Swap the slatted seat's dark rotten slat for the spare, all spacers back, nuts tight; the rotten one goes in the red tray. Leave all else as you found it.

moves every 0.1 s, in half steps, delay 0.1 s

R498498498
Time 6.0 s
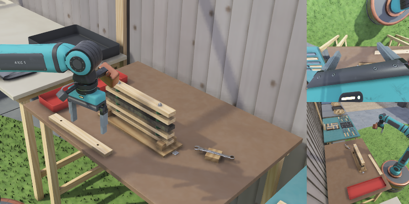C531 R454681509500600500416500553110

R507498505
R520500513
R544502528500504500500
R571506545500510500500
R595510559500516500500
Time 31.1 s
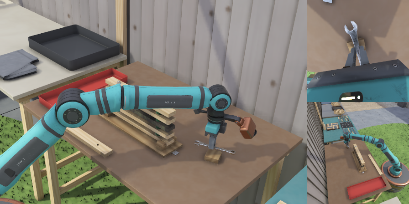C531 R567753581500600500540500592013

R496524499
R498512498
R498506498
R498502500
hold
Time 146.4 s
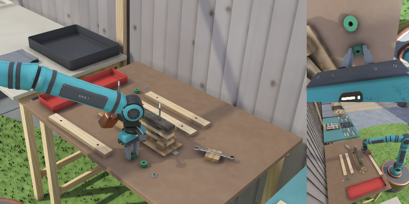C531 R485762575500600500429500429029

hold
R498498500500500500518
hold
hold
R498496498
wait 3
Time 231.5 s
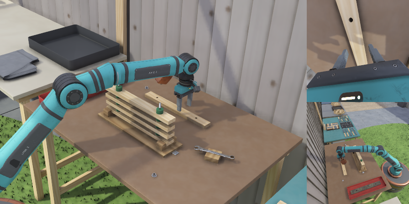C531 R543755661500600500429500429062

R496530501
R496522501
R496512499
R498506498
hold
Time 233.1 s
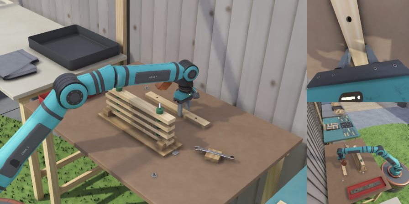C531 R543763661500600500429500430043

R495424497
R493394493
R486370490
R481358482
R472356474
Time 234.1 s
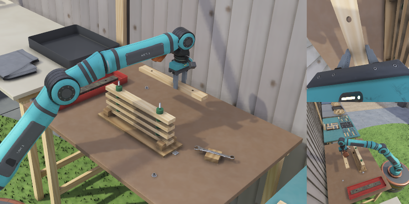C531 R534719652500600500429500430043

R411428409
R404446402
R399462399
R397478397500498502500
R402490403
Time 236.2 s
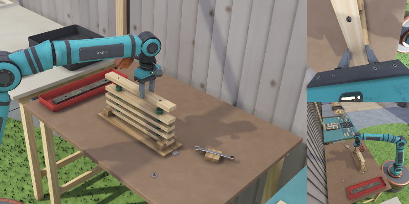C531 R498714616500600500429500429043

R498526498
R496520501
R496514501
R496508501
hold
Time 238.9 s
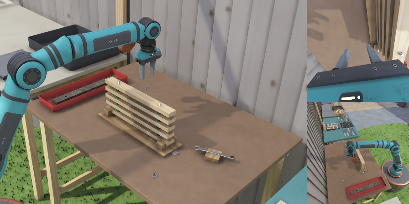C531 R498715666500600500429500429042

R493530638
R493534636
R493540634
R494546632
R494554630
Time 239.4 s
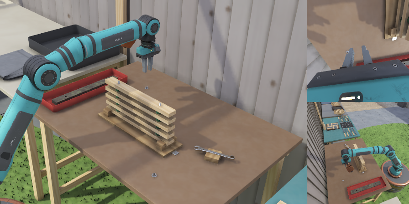C531 R497723697500600500429500429024

R495564626
R494576616
R494588604
R495596581
R494596561
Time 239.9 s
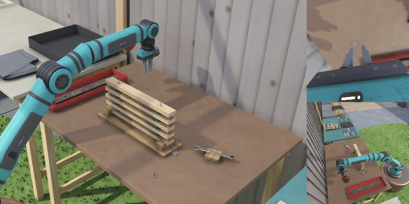C531 R497737719500600500429500429024

R495580535
R497560519
R499536506
R498524502
R498514500
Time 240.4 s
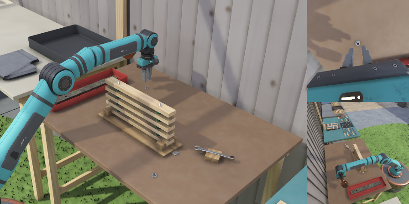C531 R497752725500600500429500429024

hold
R496502499
hold
hold
hold
R498512498500502500500
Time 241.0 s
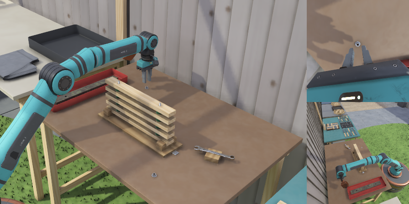C531 R497754725500600500429500429024

R498528498
R498540498500504500500
R498540500
R498530498
R498522498
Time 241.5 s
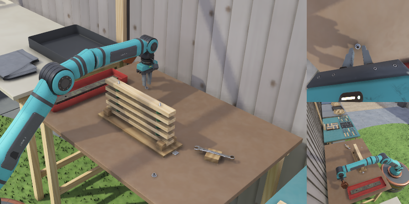C531 R497760725500600500428500431024

R498512498
R498508498
R498502500
hold
hold
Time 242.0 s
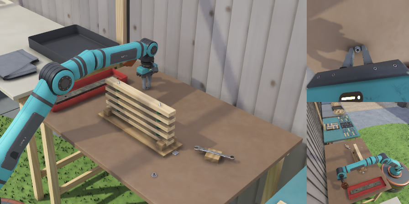C531 R497763725500600500428500431024

hold
R498496498500500498482
hold
hold
hold
R498488500
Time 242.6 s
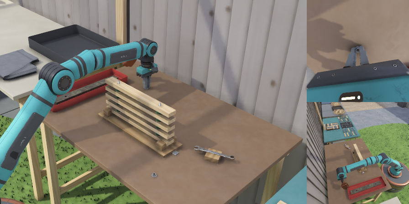C531 R497763725500600500428500431012

R498472500
R496444499
R495410493
R492384483
R488366473
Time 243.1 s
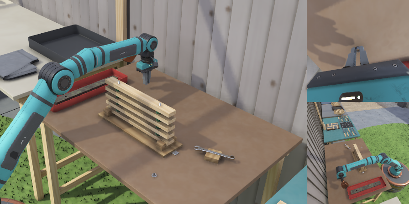C531 R497754725501600500428501431012

R482364458
R476368445
R470376427
R464388412
R458404399
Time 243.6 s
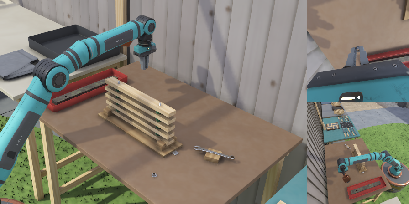C531 R493728715501600500428501431012

R454418385
R451434378
R448448372
R448460370
R445470368
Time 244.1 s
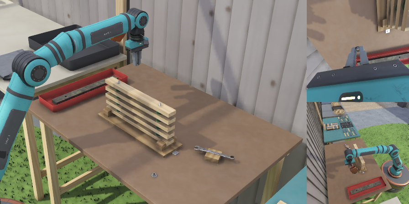C531 R484713691501600500428501431012

R445480364
R445486364
R445492368
R450494376
R457498395
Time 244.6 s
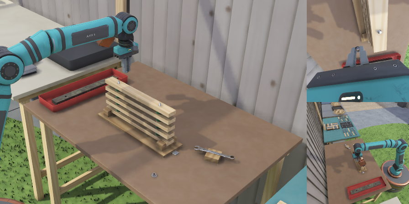C531 R472710661501600501428501431012

R467498420
R476500447
R485498466
R489500477
R492498485
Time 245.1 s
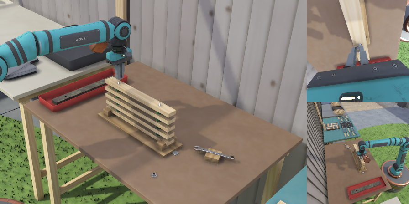C531 R467710650501600500428501431012

hold
hold
hold
R496504499
R496512499
R496516499
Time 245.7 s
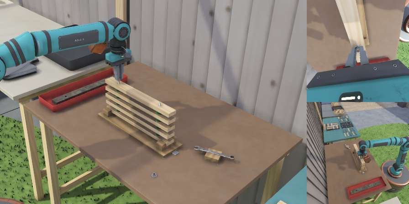C531 R466711648500600500428500431012

R498516498
R498512500
R498508500
hold
R498500498500500500500
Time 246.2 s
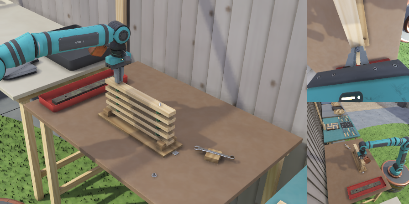C531 R466714648500600500428500431012

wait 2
R498500500500542500500
R498500500500586500500
R498500500500620500500
R498500500500630500500
R498500500500634500500
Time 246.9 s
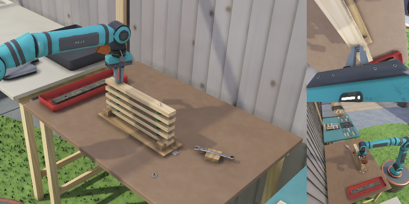C531 R466714648500600500408500461012

R498500498500634500500
R498500498500636500500
R498500498500636498500
R498500500500636498500
R498500500500634498500
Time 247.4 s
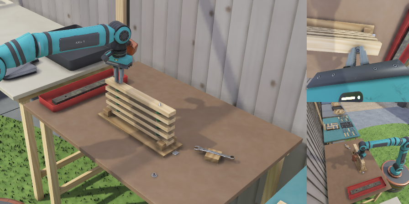C531 R466714648499600500415499553012

R498500500498634500500
R498500500498634500500
R498500500498636500500
R498500500498636498500
R498500500498636498500
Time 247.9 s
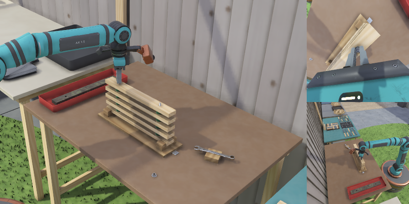C531 R466714648499600500504500600012

R498500500498634498500
R498500500500634500500
R498500500500634500500
R498500500500634500500
R498500500498634500500
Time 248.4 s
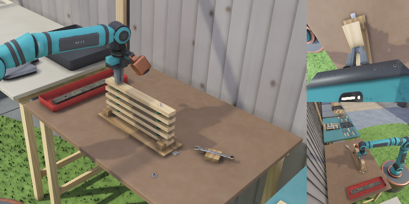C531 R466715648500600501584500554012

R498500500498636500500
R498500500500630500500
R498500500500604500500
R498500500500570500510
R498498500500538500509
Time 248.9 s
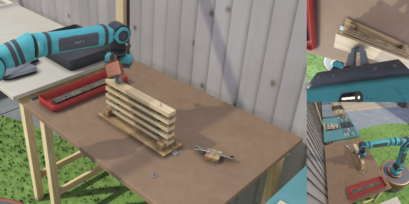C531 R466715648500600500597500475012

hold
R496496499
R496496499500492500500
R498498498500456500500
R498498498500414500500
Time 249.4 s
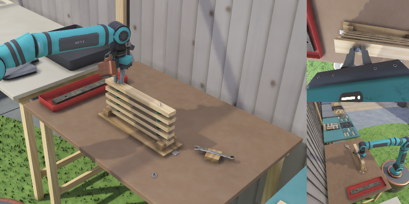C531 R466715648500600500592500460021

R498498498500380500500
R496496499500366500500
R496496501500362500500
R496496501502362500500
R498498500502362500500
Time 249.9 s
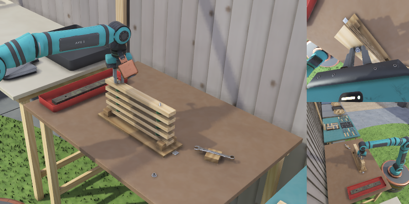C531 R466715648499600500590501544021

R498496498502364500500
R498496498502364498500
R498496498502364498500
R496496499502362498500
R496498499500362500500
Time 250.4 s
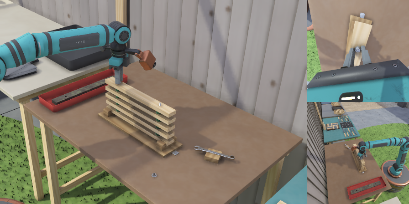C531 R466715648500600500523500597021

R498498500500362500500
R498498500500362500500
R498496500502362500500
R498496498502362500500
R498496498502364500500
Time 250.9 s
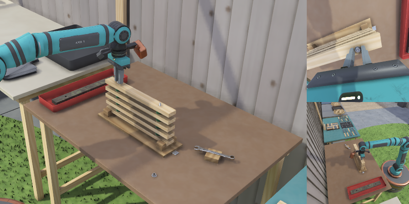C531 R466715648500600499431500572021

R498498498500364500500
R498498500500364500500
R496496501500362500500
R498496500500362502500
R496496499500362502500
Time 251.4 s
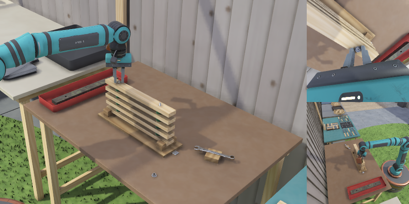C531 R466715648500600500404500473021

R498498498500362500500
R498498498500362500500
R498496498500362500500
R498496500500368500500
R498496500500396500500
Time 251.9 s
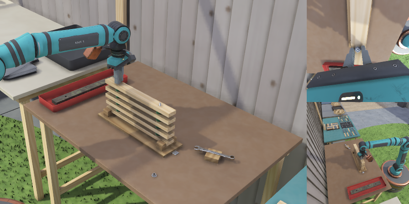C531 R466714648500600500461500408021

R496498501500430500500
R496498499498464500500
hold
hold
R498496500500500500486
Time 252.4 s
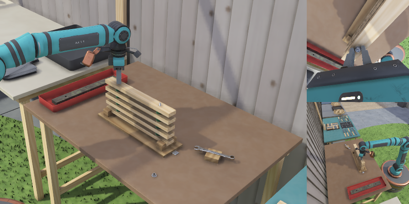C531 R466715648500600500511500401021

hold
hold
hold
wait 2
R498498500500544498500
R498498500500588498500
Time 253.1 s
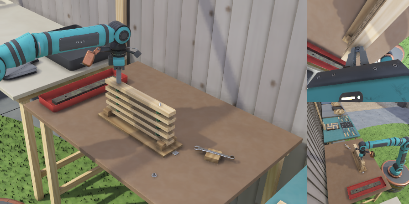C531 R466714648500600500511500401012

R498498500500622498500
R498498500500634500500
R498498500502636500500
R498498500502638500500
R498498498502638498500
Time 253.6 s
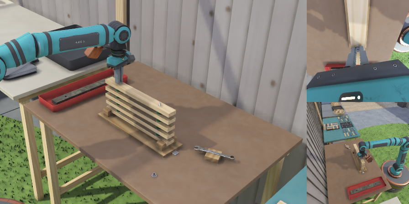C531 R466714648500600499438499421012

R498498498500638498500
R498498498500636498500
R498498500500636498500
R498498500500638498500
R498498500500638498500
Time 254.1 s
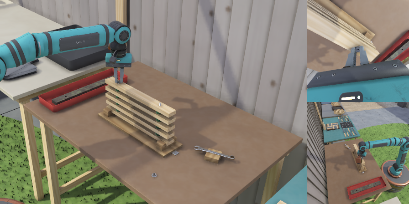C531 R466715648499600500400499508012

R498498500500638498500
R498498500500636498500
R498498500500638498500
R498498500500638498500
R498498500498638498500
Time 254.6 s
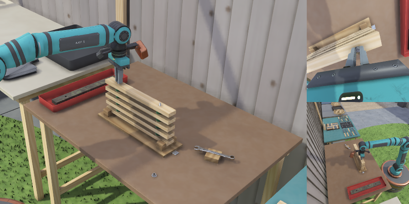C531 R466715648499600500452499588012

R498498500498636500500
R498498500498636500500
R498498500500638500500
R498498500500638498500
R498498500498638500500
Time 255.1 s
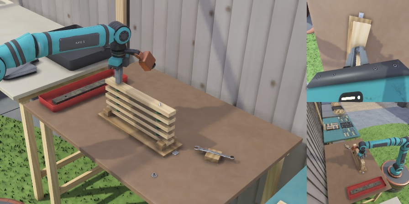C531 R466715648499600500547500588012

R498498500498636500500
R498498500498638500500
R498498500500638500500
R498498500500632500500
R498498500500604500500
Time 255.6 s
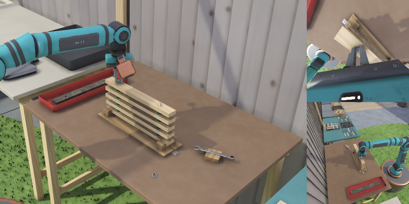C531 R466715648500600500600500509012

R498498500500570500510
R498498500500536500509
R498496500500516500500
R496496499
R496496499500494500500
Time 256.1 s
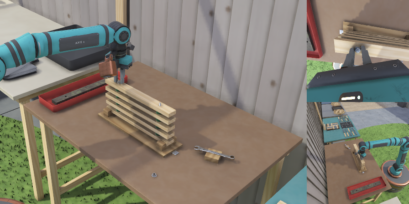C531 R467715649500600500591500459021

R496498499500456500500
R498496498500412500500
R498496498500380500500
R498496500500366500500
R496498501500364500500
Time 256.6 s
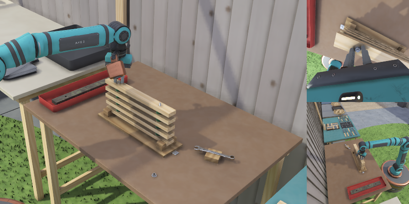C531 R466715648500600500600500496021

R496498501502362498500
R496498499502362498500
R498496498502362500500
R498496498500362500500
R498498500500364500500
